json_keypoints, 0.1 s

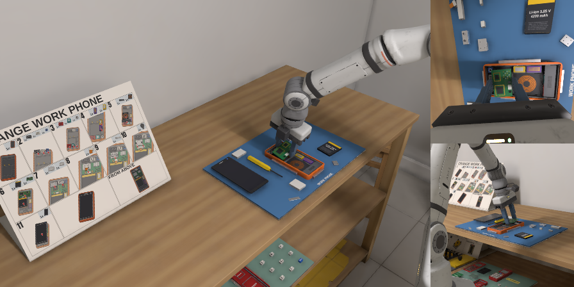R 601 -47 44, 14 -22 -96, -95 26 -19, 42. Camera 306 948 775, 39 -72 -58, -88 -47 0
{"arm": {"points": [584.4, -20.7, 159.9, 630.2, -55.3, 50.2, 571.7, -39.5, 38.1]}}

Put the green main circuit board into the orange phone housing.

{"arm": {"points": [584.5, -20.9, 157.1, 628.7, -55.3, 47.0, 572.6, -40.2, 35.6]}}
